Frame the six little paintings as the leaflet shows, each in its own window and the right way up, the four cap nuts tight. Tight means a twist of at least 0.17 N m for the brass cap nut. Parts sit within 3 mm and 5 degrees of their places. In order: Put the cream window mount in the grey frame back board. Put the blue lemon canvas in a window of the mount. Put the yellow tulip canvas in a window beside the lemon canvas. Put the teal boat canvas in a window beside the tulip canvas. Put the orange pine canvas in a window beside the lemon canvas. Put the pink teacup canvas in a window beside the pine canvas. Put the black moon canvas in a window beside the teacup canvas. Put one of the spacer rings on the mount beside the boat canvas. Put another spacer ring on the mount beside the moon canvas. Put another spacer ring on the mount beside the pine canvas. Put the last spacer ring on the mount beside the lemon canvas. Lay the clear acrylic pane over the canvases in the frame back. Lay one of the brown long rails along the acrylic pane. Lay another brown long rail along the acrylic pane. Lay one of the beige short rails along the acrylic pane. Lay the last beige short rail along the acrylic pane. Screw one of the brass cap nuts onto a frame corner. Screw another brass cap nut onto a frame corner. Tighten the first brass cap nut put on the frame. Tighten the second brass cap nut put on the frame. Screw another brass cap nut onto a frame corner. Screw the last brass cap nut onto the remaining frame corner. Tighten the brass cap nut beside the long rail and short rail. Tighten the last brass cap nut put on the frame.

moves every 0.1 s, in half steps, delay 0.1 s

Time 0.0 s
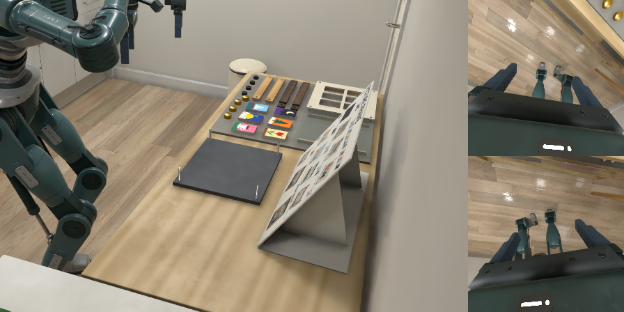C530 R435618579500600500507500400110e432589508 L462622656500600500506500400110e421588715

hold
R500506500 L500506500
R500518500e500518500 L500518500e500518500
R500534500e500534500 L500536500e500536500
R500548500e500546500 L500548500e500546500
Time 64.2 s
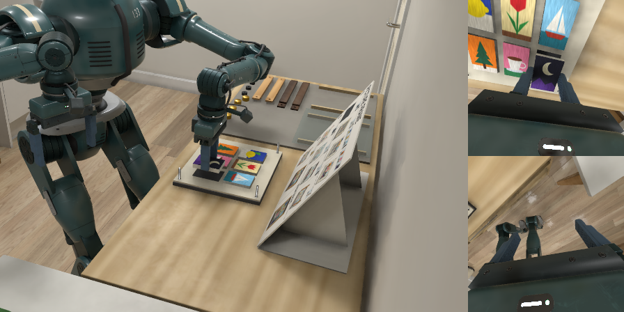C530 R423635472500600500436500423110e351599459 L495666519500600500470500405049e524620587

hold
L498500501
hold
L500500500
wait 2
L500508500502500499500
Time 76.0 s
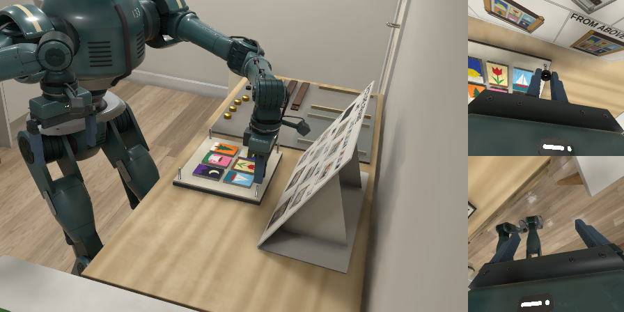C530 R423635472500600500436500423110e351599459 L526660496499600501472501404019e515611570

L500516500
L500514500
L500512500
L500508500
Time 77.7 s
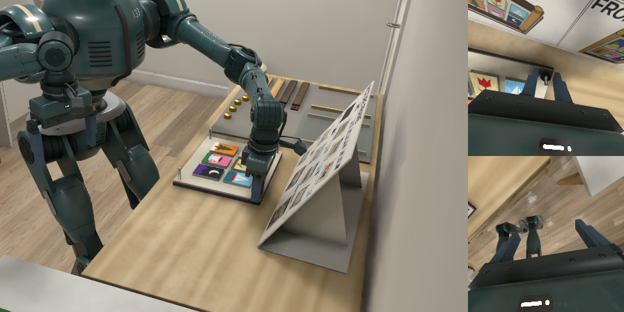C530 R423635472500600500436500423110e351599459 L526672496499600501472501404027e514617570

hold
hold
L500470500e507480502
L501442504e512470507
L500432525e526474526
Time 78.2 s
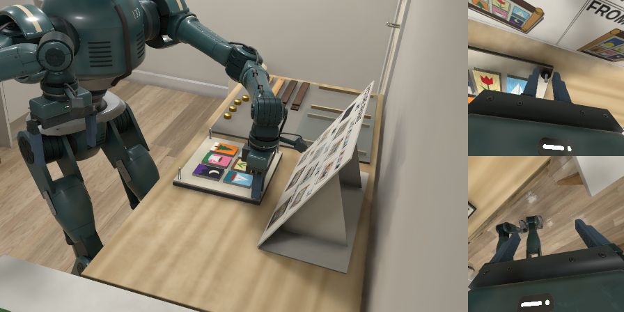C530 R423635472500600500436500423110e351599459 L526667497499600501472501404027e514616570

L499442550500502500509e539486552
L500464579e549498576
L500488599
L499502612
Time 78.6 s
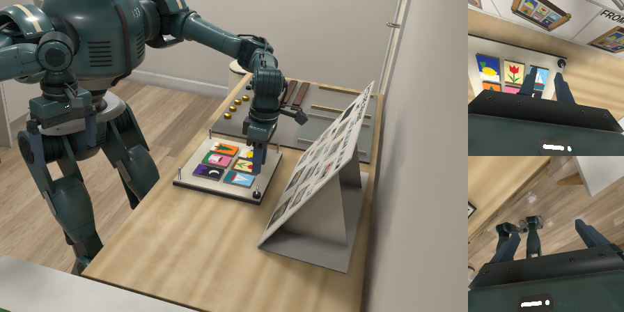C530 R423635472500600500436500423110e351599459 L526657509500600501471501404036e522612580

L500502614
L499502612
L499502612
L500502614
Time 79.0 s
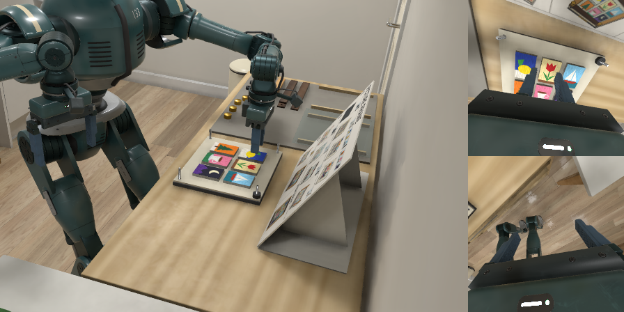C530 R423635472500600500436500423110e351599459 L525657533500600500471500404036e530616603

L500502614
L499502612e495488613
L499500612
L499500612
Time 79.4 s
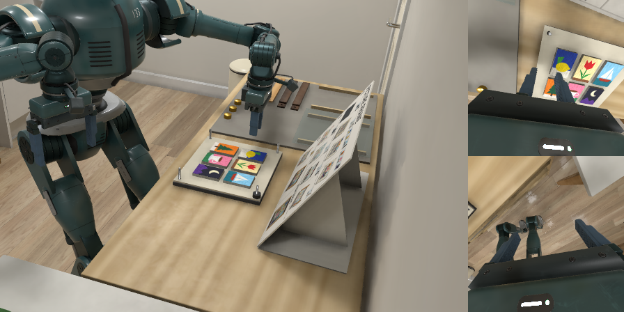C530 R423635472500600500436500423110e351599459 L525657557500600500471500404036e531615627

L499500612
L500502614
L499500612500500500500
L499500612
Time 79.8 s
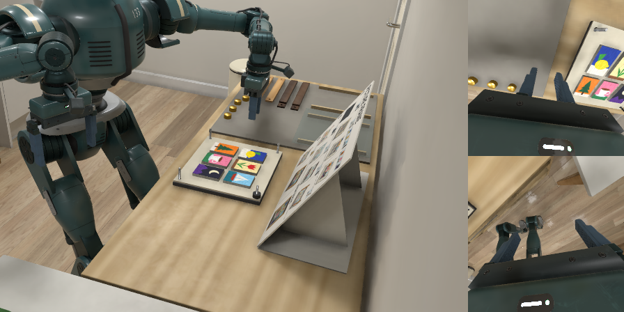C530 R423635472500600500436500423110e351599459 L525657582500600500471500404036e524610653

L499500612
L499500612
L499500612
L501500612e399440571
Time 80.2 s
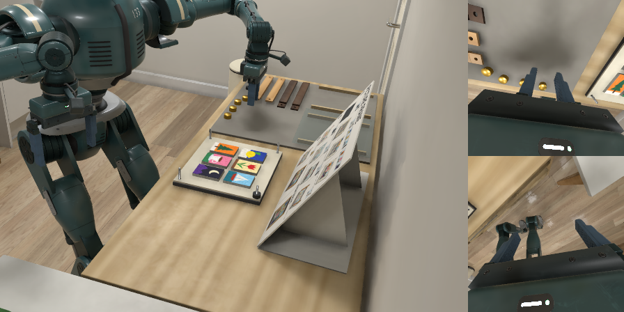C530 R423635472500600500436500423110e351599459 L525657606500600500471500404036e508598675

L501500612
L499500610
L499500612
L500500614502500499500e407464523
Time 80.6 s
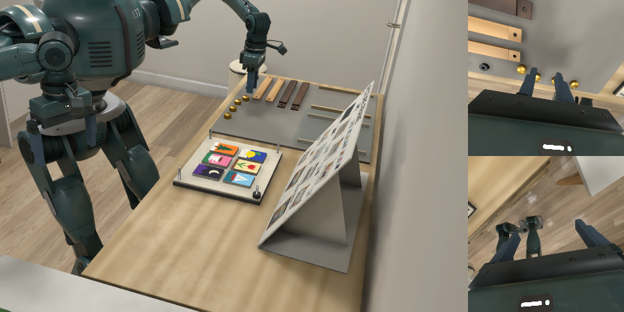C530 R423635472500600500436500423110e351599459 L525657630499600500471500404036e486585688

L499500612e415474517
L501500610e426480510
L501502610e437484505
L499516598e454494504
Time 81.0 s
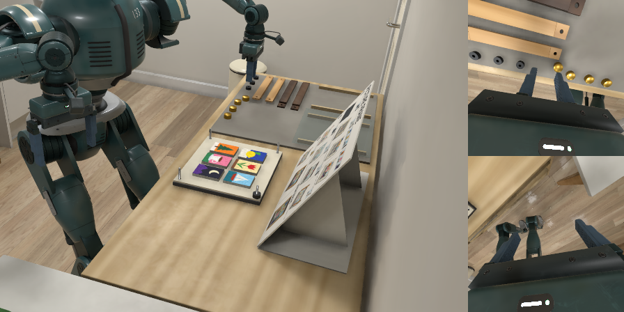C530 R423635472500600500436500423110e351599459 L525657654500600500471500404036e467578692

L499532579e474502503
L500546546e497508503
L500548516
L501532502
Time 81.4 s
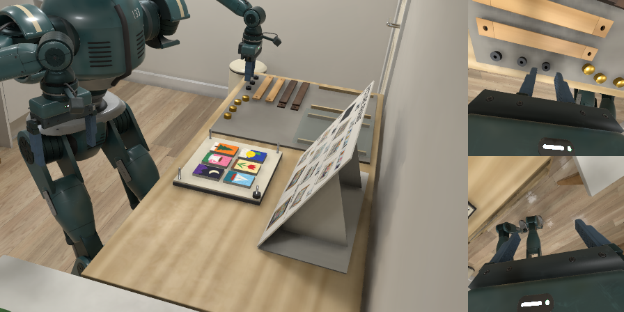C530 R423635472500600500436500423110e351599459 L524665668500600500471500404036e461579693

hold
hold
hold
hold
L501516498
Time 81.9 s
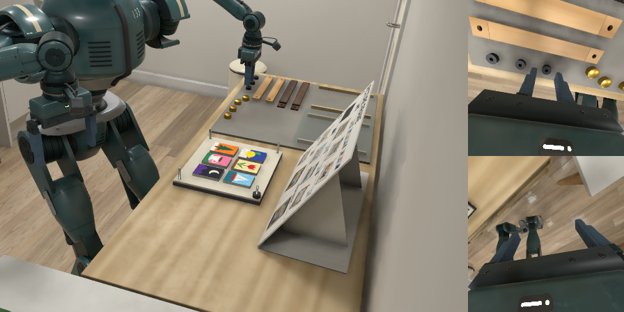C530 R423635472500600500436500423110e351599459 L524667668500600500471500404036e462579693

L501532498500498500500
L501530498
L500516500
hold
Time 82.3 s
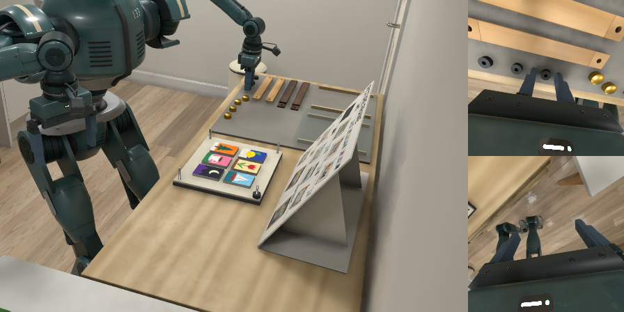C530 R423635472500600500436500423110e351599459 L525673667500600500472500404036e465580693

hold
L500500500500500500464
hold
hold
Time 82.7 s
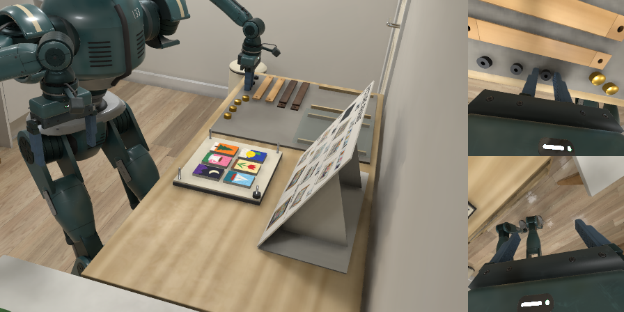C530 R423635472500600500436500423110e351599459 L524673667500600500472500404025e465580693

hold
hold
hold
L500470500
L499438498
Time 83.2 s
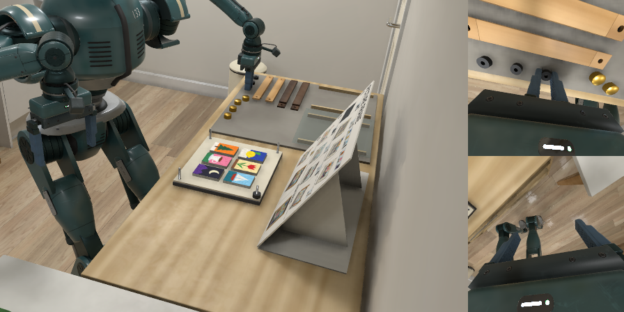C530 R423635472500600500436500423110e351599459 L524672667499600500472500404019e464580693

L500418492e469488500
L500418477
L502444446
L500476415
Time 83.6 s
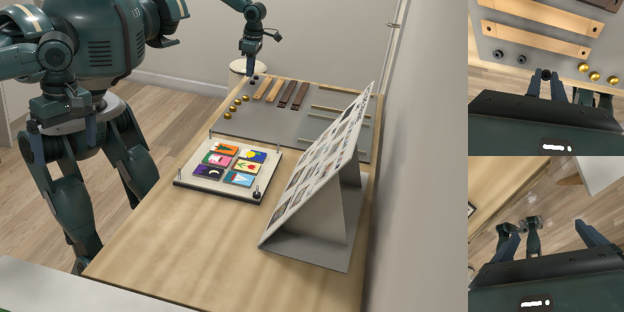C530 R423635472500600500436500423110e351599459 L525656664500600501472501404019e461577692

L501494396
L501498390
L499500390
L499502390
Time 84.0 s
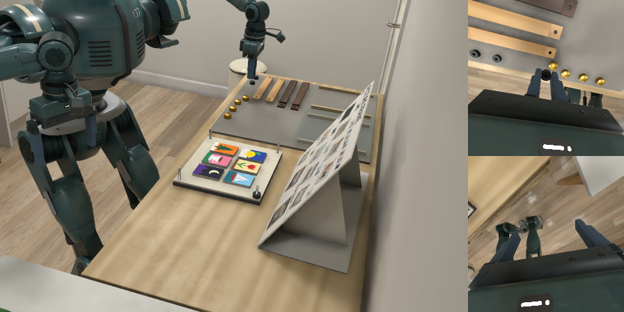C530 R423635472500600500436500423110e351599459 L525654645500600501472501404019e471578691

L499500390e593544477
L497500389
L495500389
L489502391
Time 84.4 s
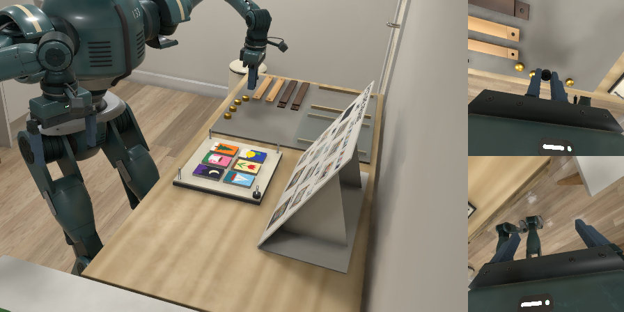C530 R423635472500600500436500423110e351599459 L525654621500600501472501404019e491587686

L484500393
L477500392
L473500393
L468500395
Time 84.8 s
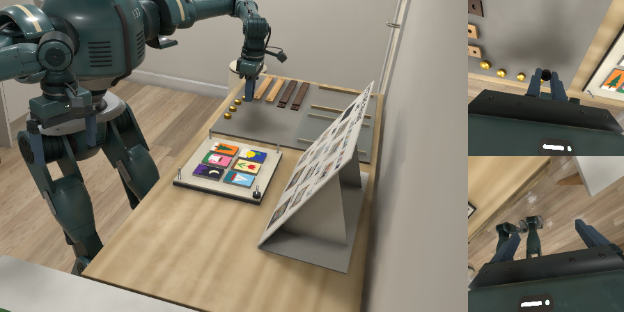C530 R423635472500600500436500423110e351599459 L521654598500600501472501404019e512601671

L460500399e563552394
L456502400e552542387
L453500403e541538383
L447500402e534520379
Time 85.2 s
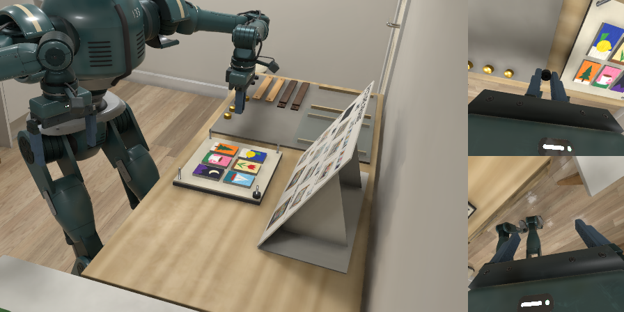C530 R423635472500600500436500423110e351599459 L513654576500600501472501404019e526613647

L445500403e526500381
L447500404498500501500e516484384
L447500404e507488386
L447500404e496486385
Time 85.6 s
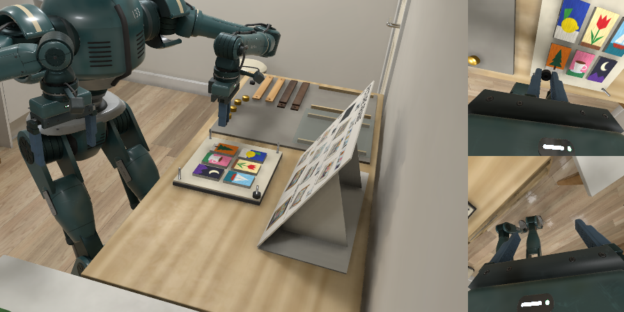C530 R423635472500600500436500423110e351599459 L502654555500600501472501404019e532614621

L447500404e489480389
L448500406e480484396
L445500405e469492394
L447500404
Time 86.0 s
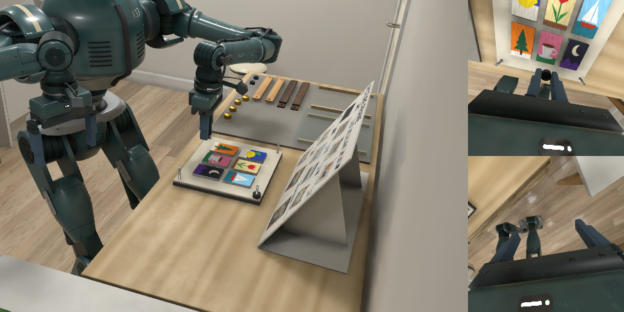C530 R423635472500600500436500423110e351599459 L491654534500600501472501404019e529611596

L450502408
L455506417
L468520444
L486532473
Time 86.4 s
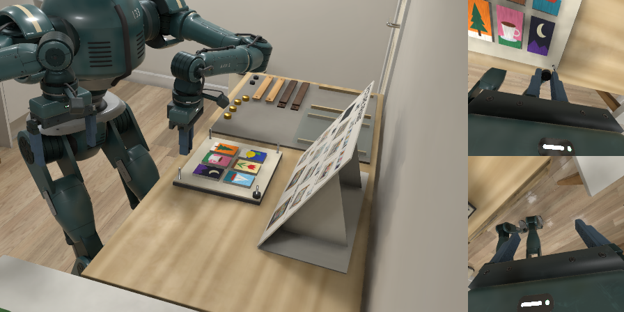C530 R423635472500600500436500423110e351599459 L480655515500600501472501404019e520611576

L498524492
hold
hold
hold
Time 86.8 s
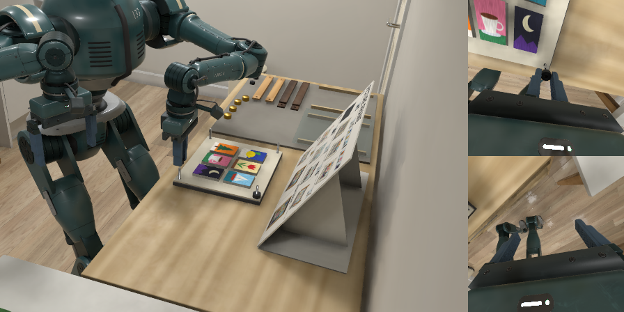C530 R423635472500600500436500423110e351599459 L478659511500600500472500404019e518613573

hold
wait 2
L500510500
L500520500502500499500
L500520500
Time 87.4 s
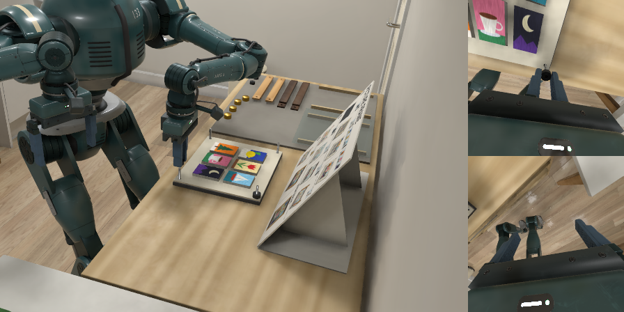C530 R423635472500600500436500423110e351599459 L478661511500600501472501404019e518613574

L498514501
L500514500
L500512500
L500508500
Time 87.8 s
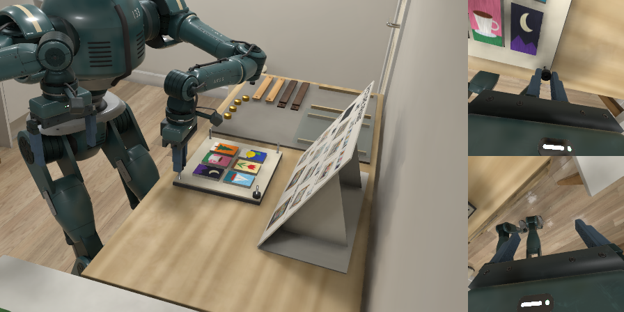C530 R423635472500600500436500423110e351599459 L478664511500600501472501404019e517615573

L500502500
hold
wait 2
L500512500
L500526500
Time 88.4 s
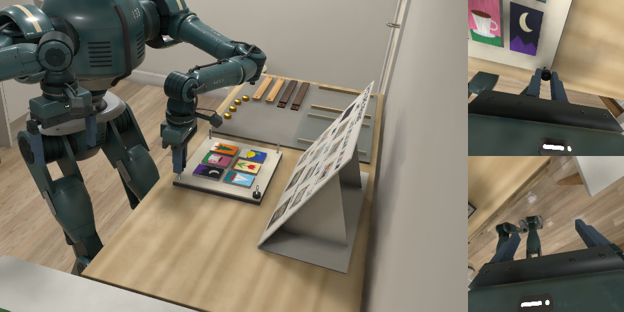C530 R423635472500600500436500423110e351599459 L478665511500600501472501404019e517616574

L500530500
L500526500
L500518500
L500510500500500500515
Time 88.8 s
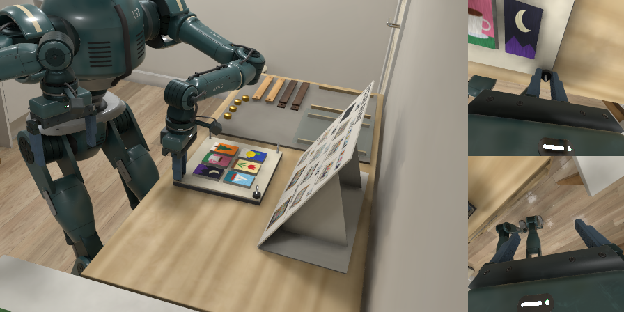C530 R423635472500600500436500423110e351599459 L478671511500600501472501404019e517619574

L500504500500500500508
hold
hold
hold
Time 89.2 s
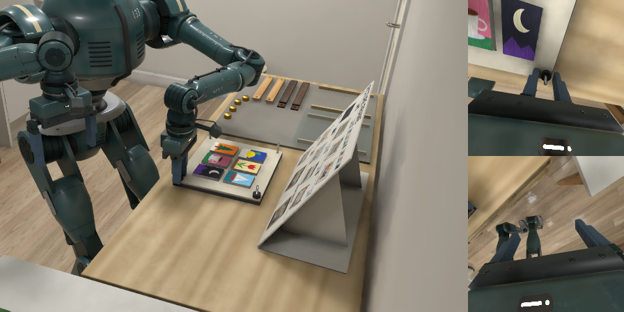C530 R423635472500600500436500423110e351599459 L478672511500600501472501404027e517619574

hold
L500470500
L501442504e508468498
L512432520e521460515
L524442541500500500509
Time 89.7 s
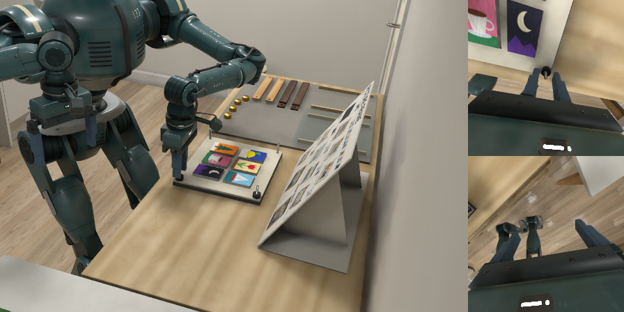C530 R423635472500600500436500423110e351599459 L478666511500600501472501404027e517616574

L537464567
L548488586
L553500596
L553502598
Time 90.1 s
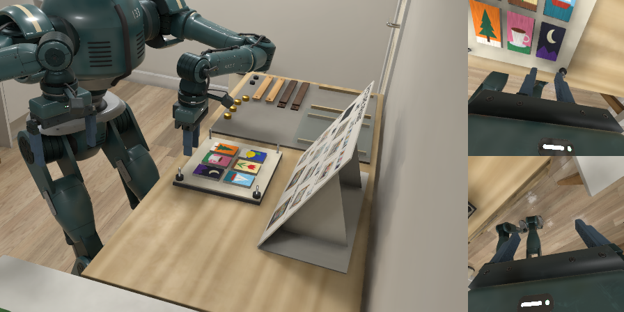C530 R423635472500600500436500423110e351599459 L485657525500600501472501404036e525612586

L553500598
L553500596
L555502597
L555500595e504482621
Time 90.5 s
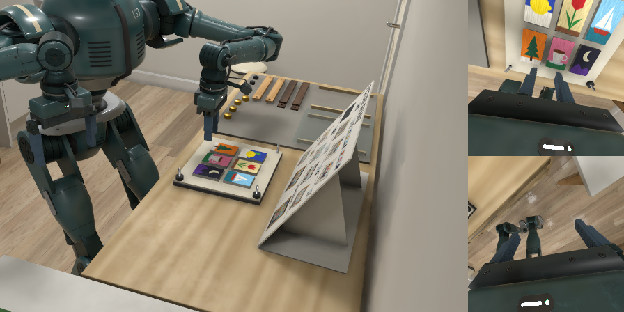C530 R423635472500600500436500423110e351599459 L497657546500600501472501404036e532612610

L553500596
L553500596
L553500598
L551500598
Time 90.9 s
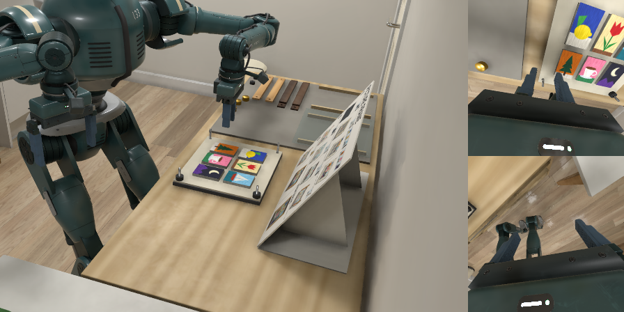C530 R423635472500600500436500423110e351599459 L508657566500600501472501404036e530609637

L545500600500500500500
L542500603
L538500602
L534500603
